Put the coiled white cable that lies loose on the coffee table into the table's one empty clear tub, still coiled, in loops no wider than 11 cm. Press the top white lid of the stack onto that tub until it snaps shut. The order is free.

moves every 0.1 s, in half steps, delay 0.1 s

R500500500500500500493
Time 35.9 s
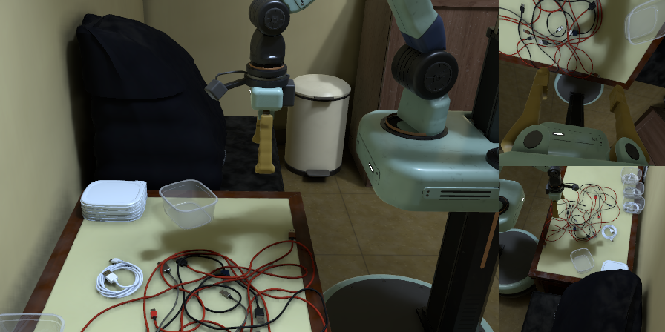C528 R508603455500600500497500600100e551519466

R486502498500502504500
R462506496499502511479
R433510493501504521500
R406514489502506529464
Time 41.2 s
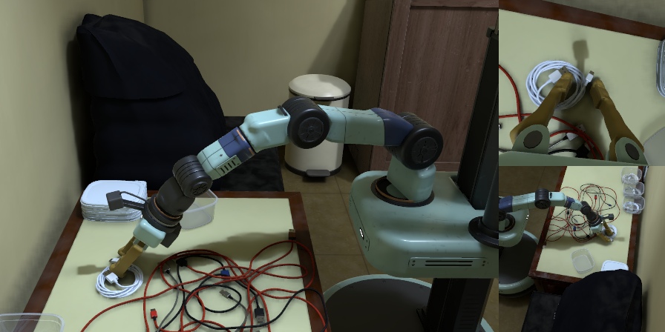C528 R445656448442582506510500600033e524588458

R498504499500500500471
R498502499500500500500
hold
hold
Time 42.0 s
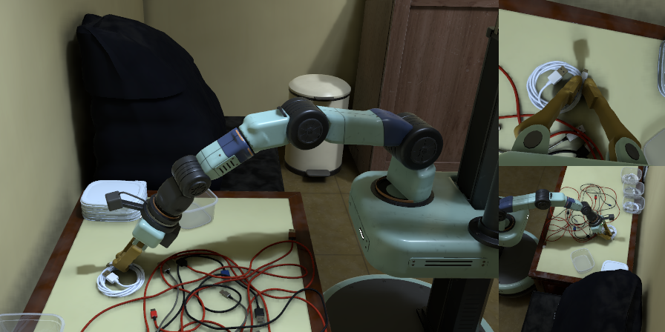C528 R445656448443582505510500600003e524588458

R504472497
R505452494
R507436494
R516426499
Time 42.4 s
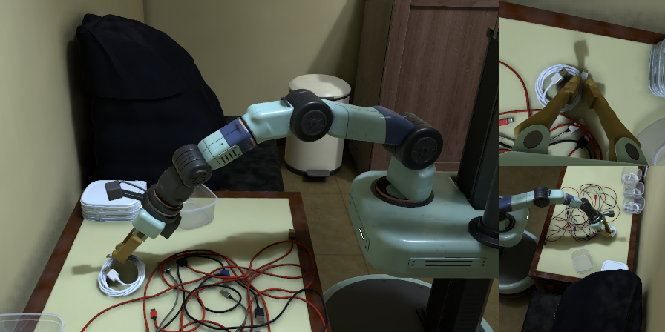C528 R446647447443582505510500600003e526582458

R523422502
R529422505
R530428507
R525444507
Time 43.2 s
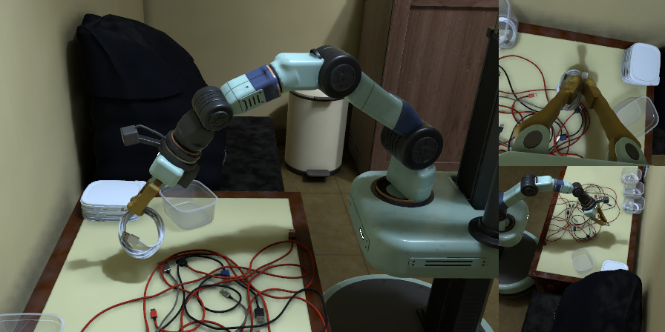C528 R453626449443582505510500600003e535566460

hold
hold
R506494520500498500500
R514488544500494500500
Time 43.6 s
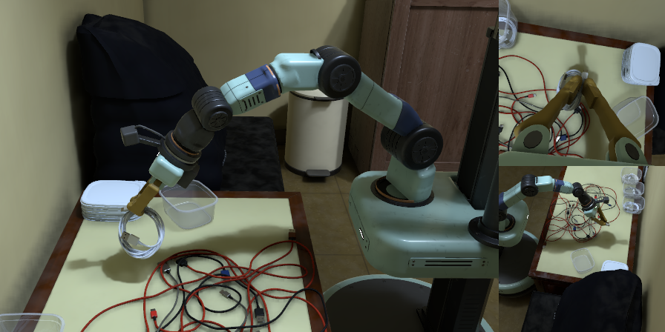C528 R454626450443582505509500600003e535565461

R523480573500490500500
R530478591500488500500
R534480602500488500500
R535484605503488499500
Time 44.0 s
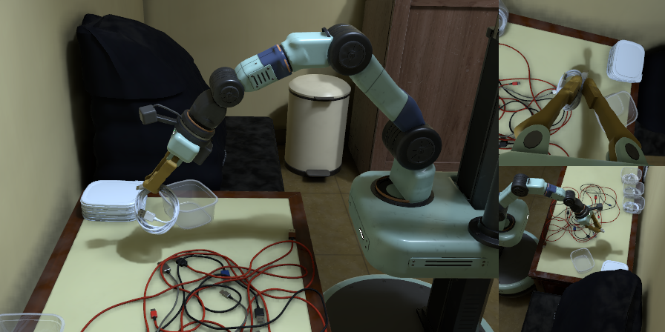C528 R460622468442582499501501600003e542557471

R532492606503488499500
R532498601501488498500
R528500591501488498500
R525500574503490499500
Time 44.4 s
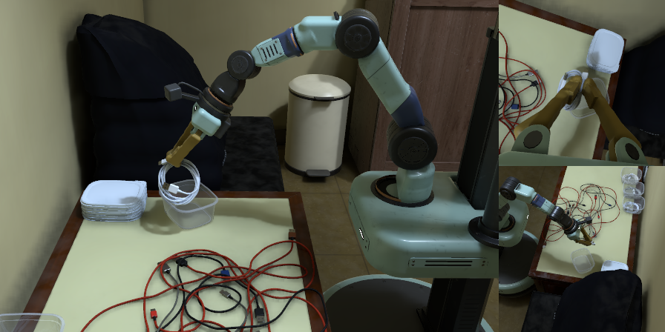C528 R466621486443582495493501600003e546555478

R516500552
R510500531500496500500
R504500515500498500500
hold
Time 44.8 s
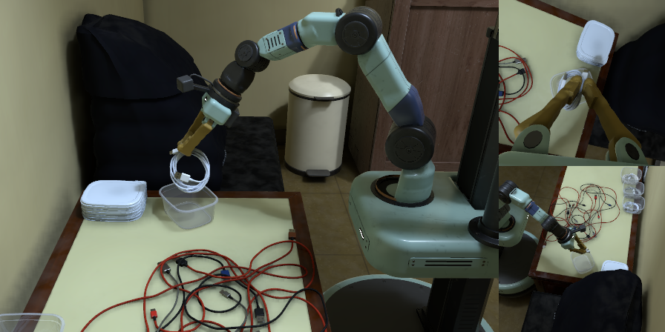C528 R469620496443582493488501599003e548555483

hold
hold
hold
R502514496
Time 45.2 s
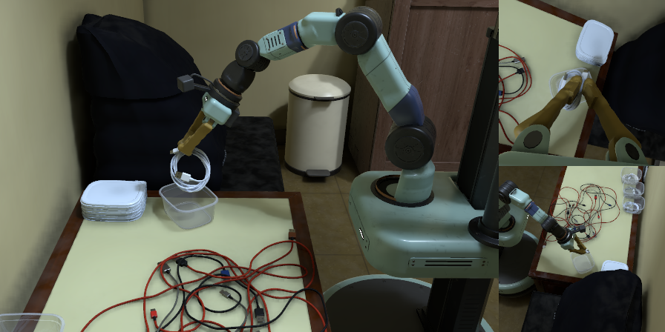C528 R469620496443582493488500599003e548555483

R503528495
R503544493
R503552493
R504556491
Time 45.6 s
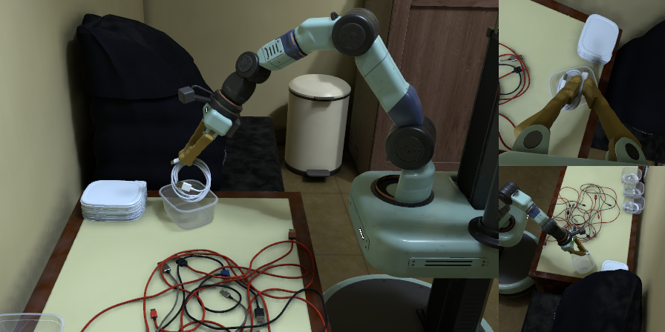C528 R470629495443582493488500599003e546556484

R504554495
R504550506
R499544515
R497538521
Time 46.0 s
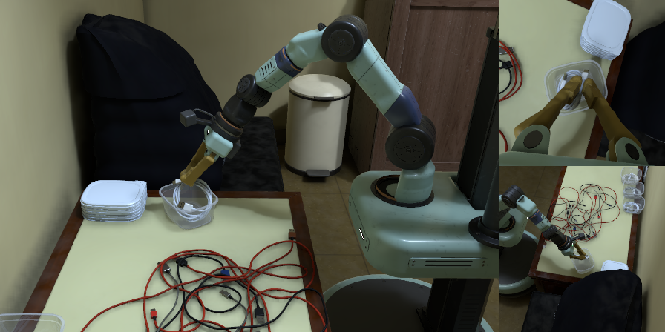C528 R470639495443582493488500599003e541560486

R494536522
R494534522
R493532519
R496526514
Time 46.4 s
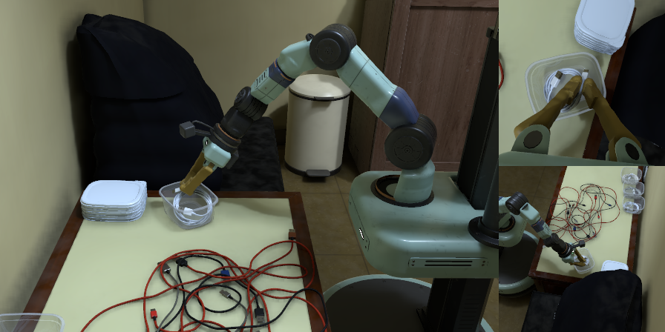C528 R469647500443582493488501599003e537565489

R498518510502500501511
hold
R499502502
R500500500
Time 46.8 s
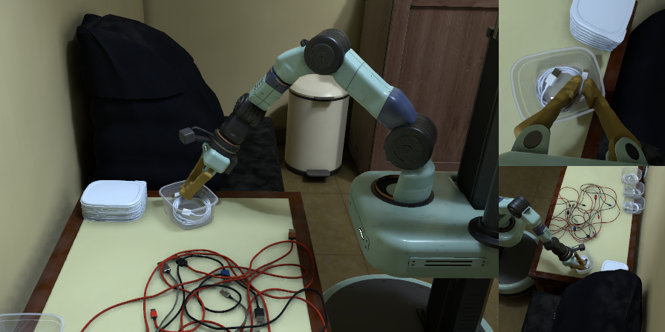C528 R468649501443582493488500599005e536566490

hold
hold
hold
hold
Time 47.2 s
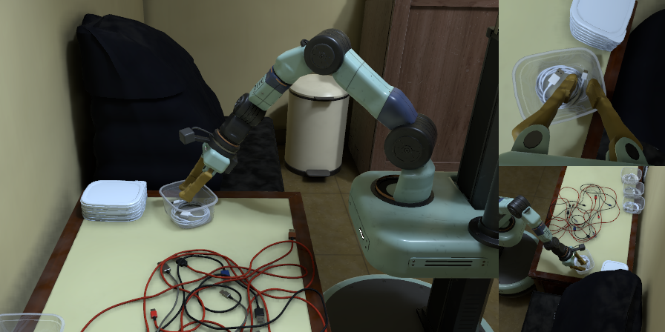C528 R468649501443582493488500599017e536566490

R504486497
R506468496498502499503
R510454494495506497500
R508448493490516498513
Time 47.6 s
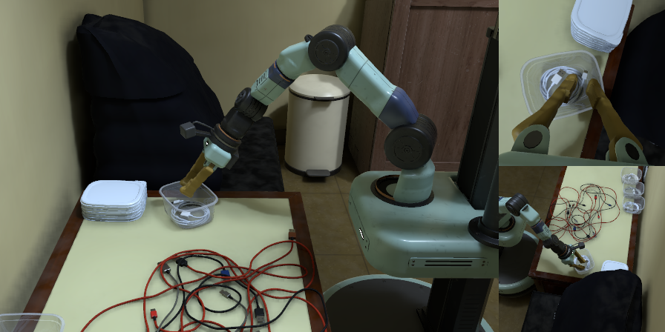C528 R469645500443582493489501599017e538564489

R502460492480536495500
R496474494468554492524
R493484497460566492500
R491486496458570491510
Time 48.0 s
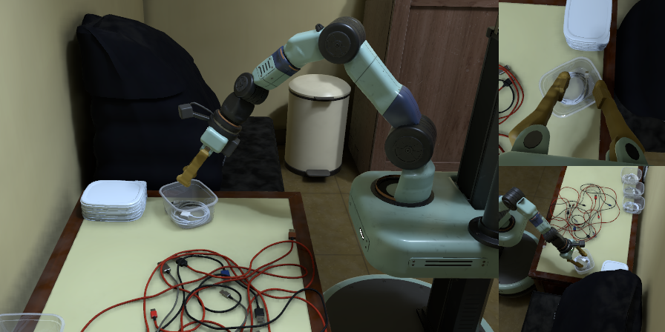C528 R469637499445583496525521595041e542560486

R492488494458572491500
R492490494458572491510
R492490494457572493500
R491490496457572493509
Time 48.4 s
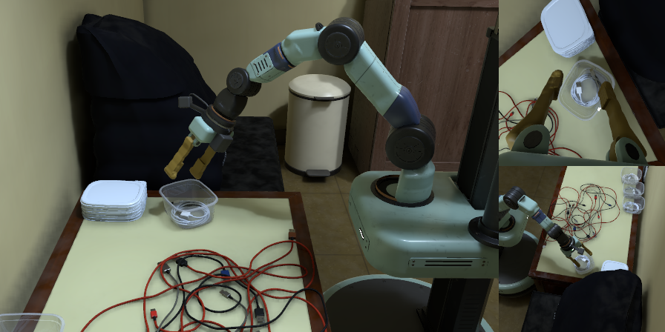C528 R468635498448586498568542560061e541560485

R489490495459572494500
R490492493458572496507
R492494494458572496500
R492494494460572497507
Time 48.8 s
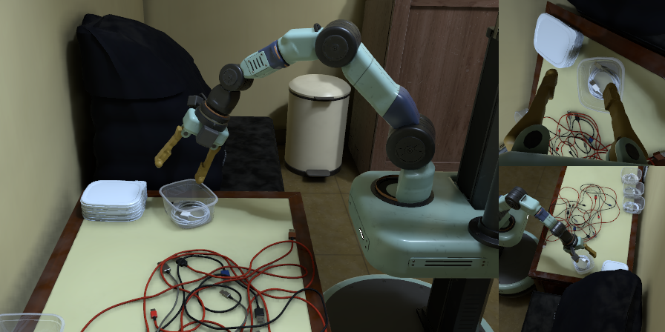C528 R466633497451587498587549504077e539561484

R492494494459572498500
R492496494461574499516
R489496495461574499500
R489498495461572499500
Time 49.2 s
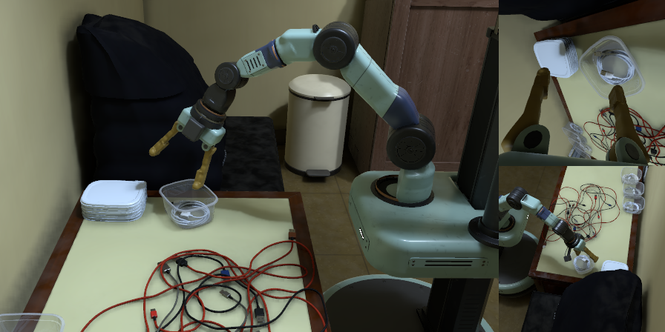C528 R464632495451587500574541447100e538562483

R491498496462568500500
R494498495467562500500
R494498495474552499500
R495498497478540499500
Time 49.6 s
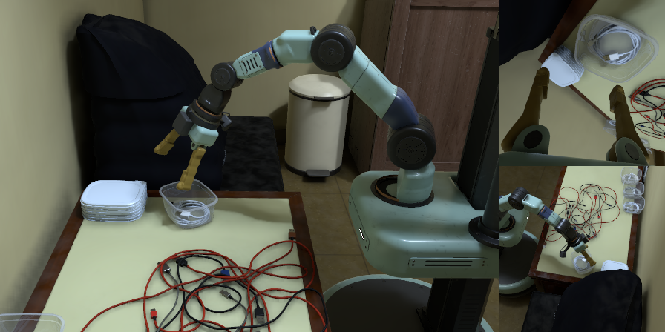C528 R462632494451587501542524412100e537563482

R496498498485528499500
R498498499491516500500
R498500499496508500500
R500500500
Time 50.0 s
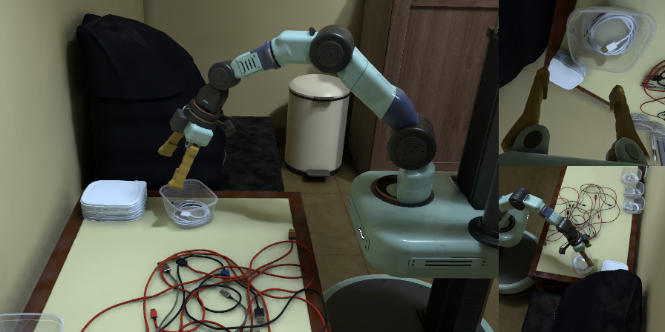C528 R461632494452588501529517406100e537563482

hold
hold
hold
R488508503497504505500
R472516507492512512500
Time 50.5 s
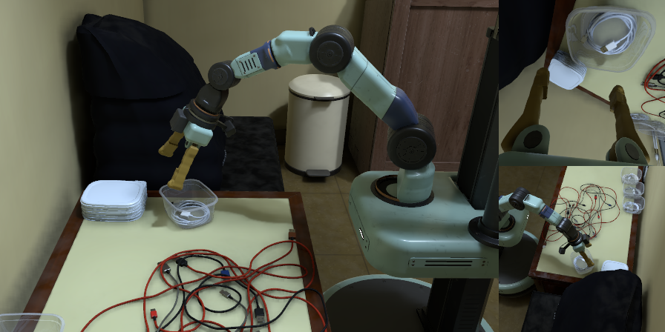C528 R461632494450587501527516405100e536563482

R457526511487518518500
R450530512483522523500
R448532513482524525500
R449530514484524524500
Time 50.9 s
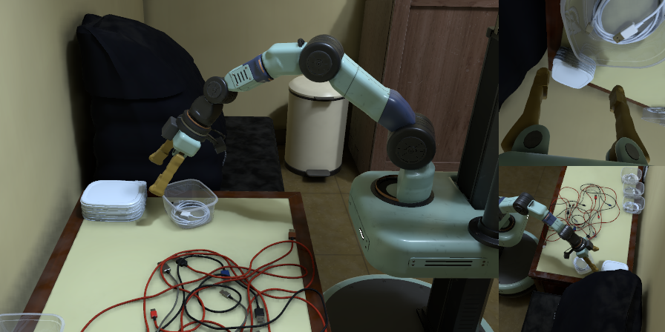C528 R452637496440580499514509401100e533568484

R456524513487520518500
R466518511491516515500
R477512507492510512500
R487508505497506507500
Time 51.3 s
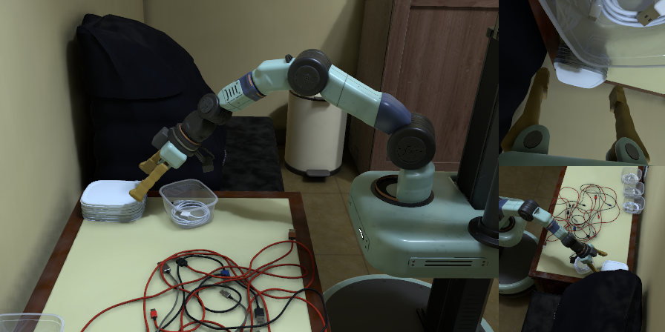C528 R444643499431572501499501400100e528576486

hold
hold
hold
R496506500
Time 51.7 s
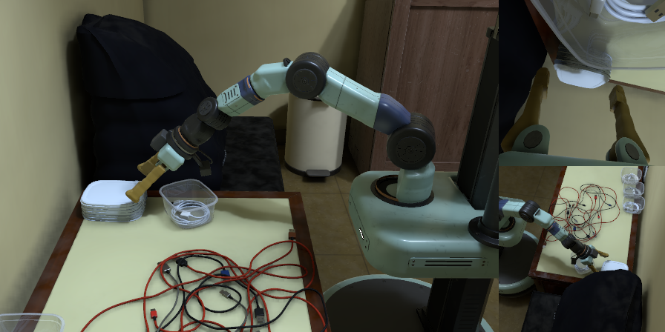C528 R443643499430571502498500400100e528576486

R489514499
R485522499
R482524500
R482518500499500502500
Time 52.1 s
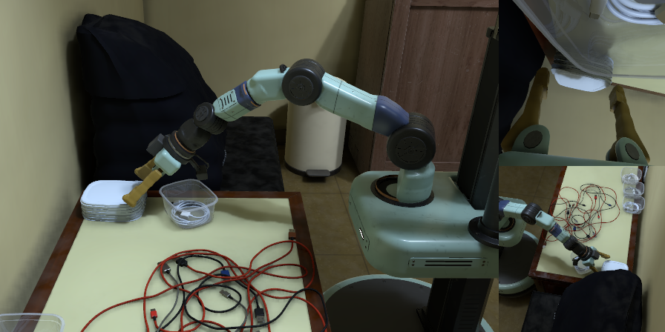C528 R440647499430571502498500400100e526581486

R482510500
R487502500
R488500501
hold
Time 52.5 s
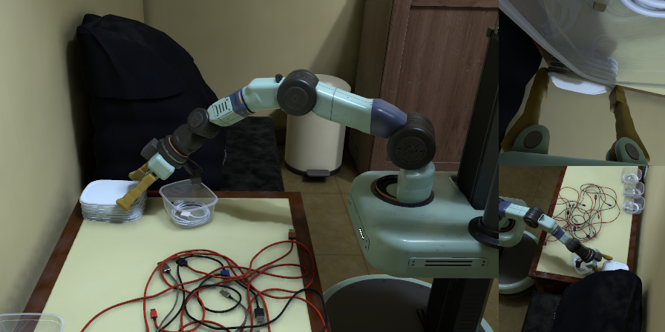C528 R438648499429571501498500400100e524585486

hold
hold
R500500500500500500490
R500500500500500500490
R500500500500500500490
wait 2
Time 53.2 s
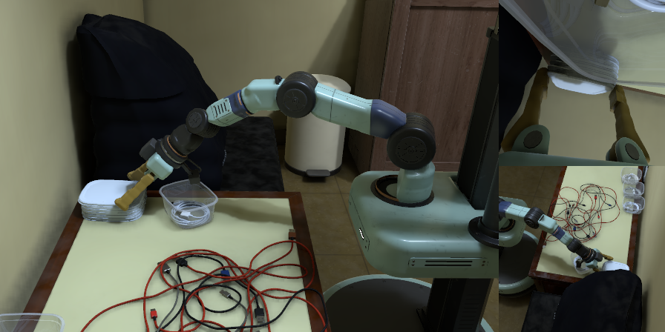C528 R437648499429571501498500400100e524586486

hold
hold
hold
R500492500
R502482501
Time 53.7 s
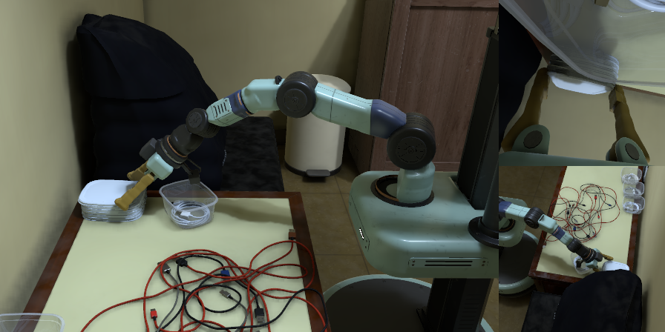C528 R437648499429571501498500400099e524586486

R511468501
R522460499
R527464499
R524474500
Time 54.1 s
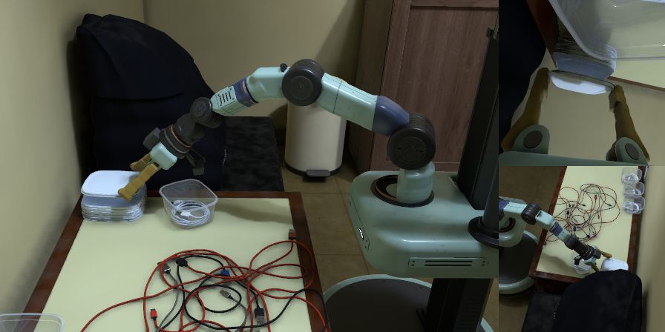C528 R441640499429570502498500400099e527577486

R515486501
hold
hold
hold
R509498495499508502500
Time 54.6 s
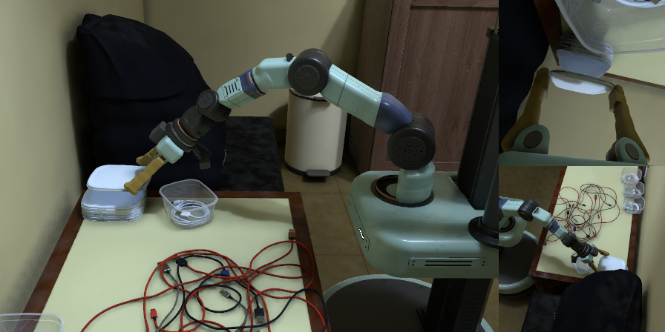C528 R443639499429571501498500400099e529575486

R521498492499516502500
R529498489499520502500
R534500489499524502500
R536500488499528502500
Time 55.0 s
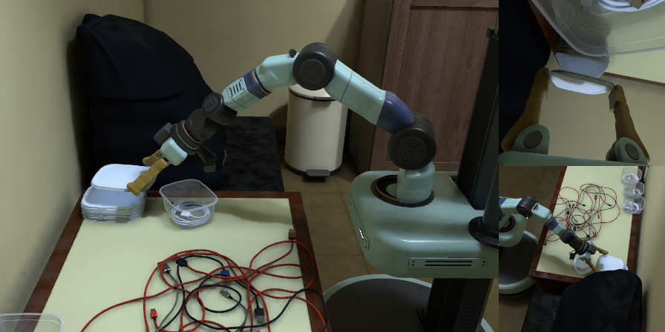C528 R447638498429569509486499401099e532569482

R539500487499530502500
R544502487500534500500
R546504486499536497500
R546504486499536497500
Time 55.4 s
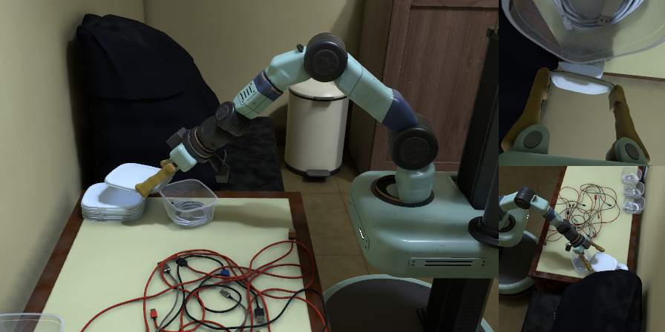C528 R454638495430568523467498406099e534565477

R544502486501538498500
R543502485501538498500
R542502486499538497500
R537502487499536497500
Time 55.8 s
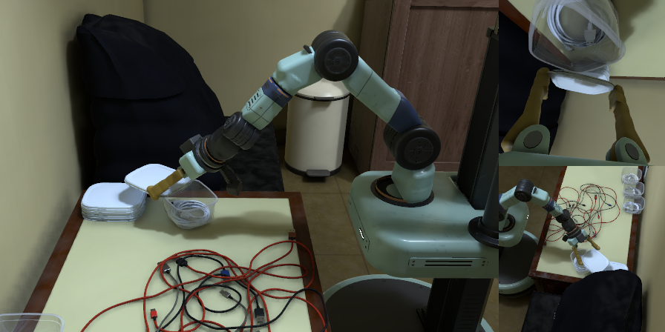C528 R464638491441569542441499419099e536562469

R535502486499534497500
R533502487499532497500
R529500489499530497500
R526500492501526498500
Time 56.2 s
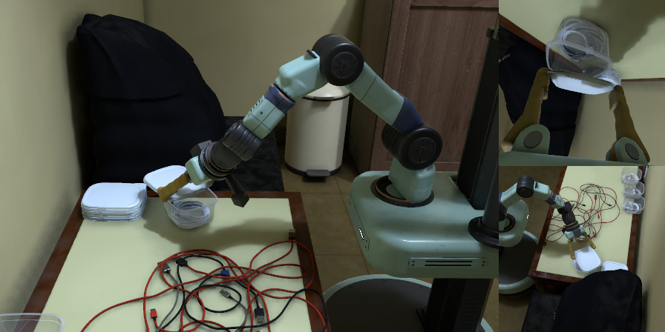C528 R471638489452570554425499434099e537563465

R521502492501520498500
R511508496499512497500
R503514499
R499516502
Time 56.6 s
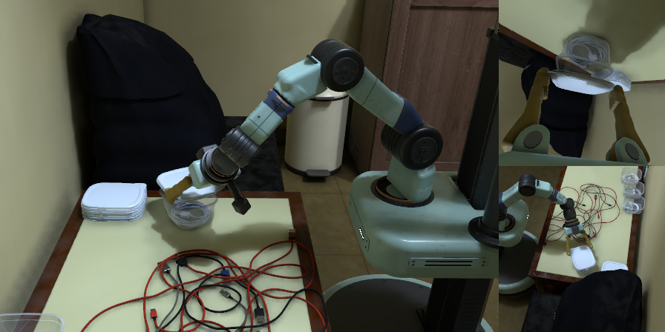C528 R475639488462570560416500446099e536564462

R500516500
hold
hold
R500500500499500502500
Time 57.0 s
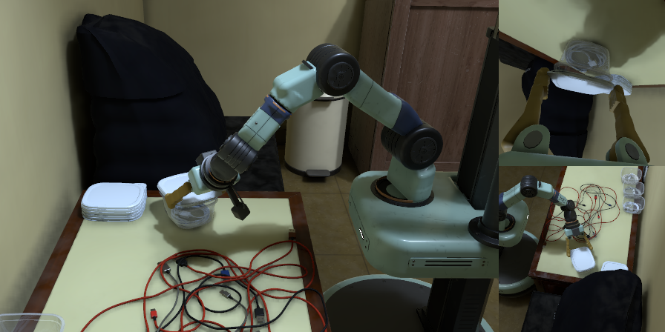C528 R475641488462570560416501446098e534566462

hold
hold
hold
R500506500
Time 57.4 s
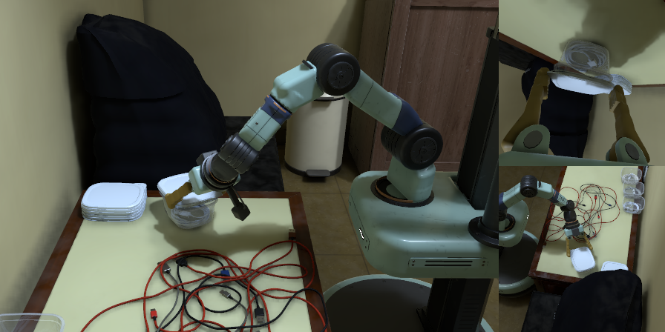C528 R475641488462570560416500446098e535566462

R500512500
R500514500
R500510500
R500508500
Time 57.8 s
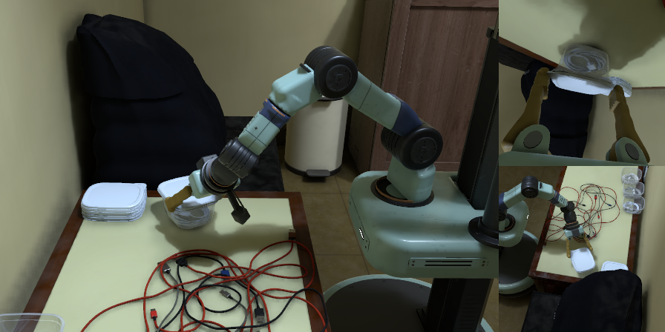C528 R475644488462570560416500446098e534567462

R500510500
R500512500
R500512500
R500512500
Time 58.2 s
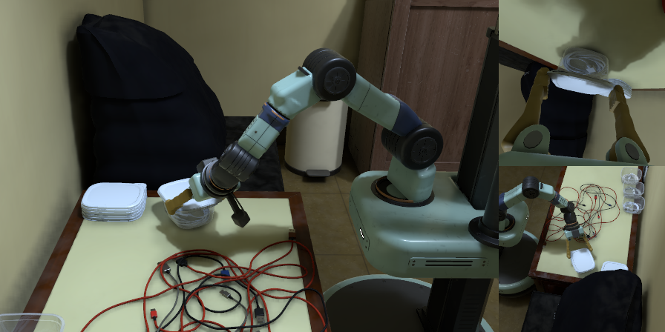C528 R475645488461570560416500446098e533568461

hold
R499506502
R499500502
R500494500
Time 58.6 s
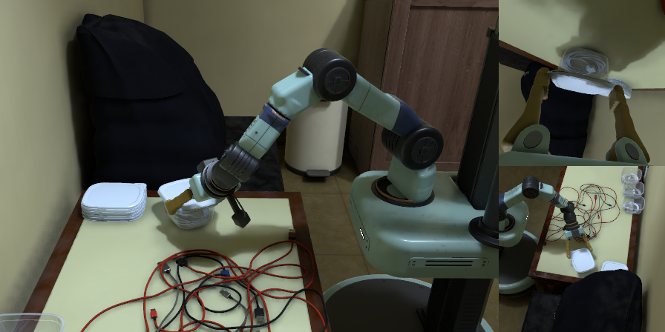C528 R475645488461570560416500446098e533568462

R500488500498500499500
hold
hold
hold
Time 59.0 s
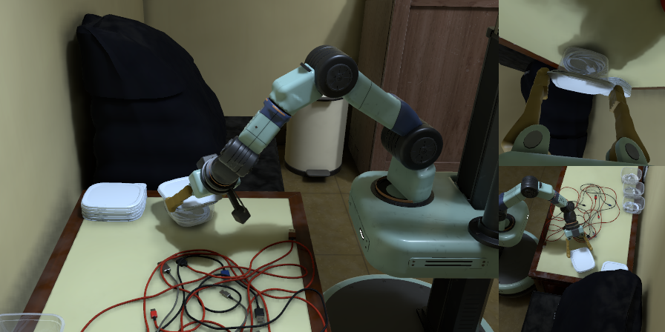C528 R475643488462571559416500446098e534567462

R500504500
R500508500500500500510
R500508500
R500502500
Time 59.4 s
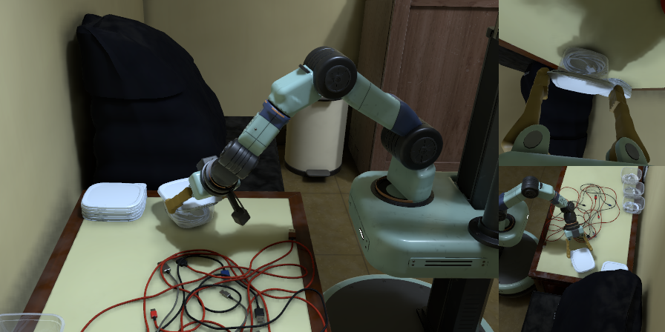C528 R475645488462571559416500446100e533567462

R504496495
R507486490
R509466485
R510444483
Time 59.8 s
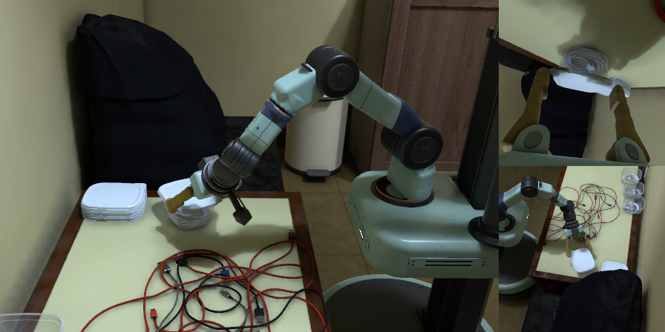C528 R476643486462571559416500446100e534566461

R509426485
R509418486
R507428490
R505448494
